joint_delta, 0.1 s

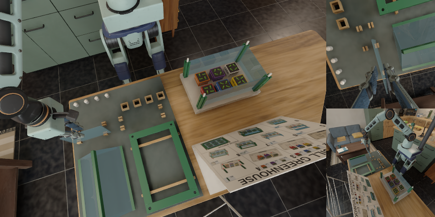R joints 24 46 -11 83 10 53 -128, 521 -302 133, 0 0 -100, 100 0 0, 19. Torso joints 415. Base. Camera 749 -22 673, -37 7 -93, 30 95 -4

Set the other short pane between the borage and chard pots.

R503518505508502473498500 B500500500
